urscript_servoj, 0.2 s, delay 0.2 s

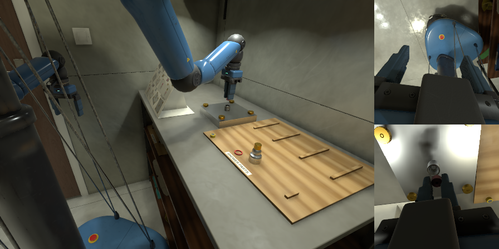R joints 22 26 86 0 -112 27, 545 -402 109, 0 0 -100, -75 -66 0, 19. L joints 15 -30 135 0 -105 -1, 243 260 46, 0 0 -100, 25 -97 0, 94. Torso joints 743. Base. Camera -293 -485 377, 84 29 -46, 33 -94 1
servoj([0.3830, 0.4552, 1.5036, 0.0018, -1.9626, 0.4670]) # right
rq_move(204) # right
servoj([0.2653, -0.5186, 2.3491, -0.0023, -1.8326, -0.0163]) # left
rq_move(0) # left
set_torso([0.743])
set_base([0.000, 0.000, 0.0000])

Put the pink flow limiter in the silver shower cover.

servoj([0.3759, 0.4730, 1.4751, 0.0046, -1.9465, 0.4748]) # right
rq_move(212) # right
servoj([0.2641, -0.5167, 2.3476, -0.0025, -1.8339, -0.0152]) # left
set_base([0.000, 0.000, 0.0002])
